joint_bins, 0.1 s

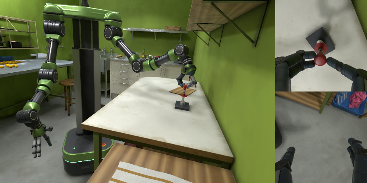R joints 10 24 45 13 -95 -6, 564 -246 585, 29 20 -94, 95 -21 24, 126, tips 0 -75 146, 12 74 147, -12 74 147. L joints 37 47 73 11 -82 164, 643 613 984, 0 0 -100, 95 32 0, 22, tips 0 20 129, 12 -20 130, -12 -19 130. Torso joints 557. Base. Camera 1463 39 1236, -91 28 -30, 28 96 7

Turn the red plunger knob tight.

128 128 128 128 128 128 255 128 128 128 128 128 128 128 128 128 131 133 119 151 118 91 11 128 127 128 128 129 128 128 129 128 128 128 128 128
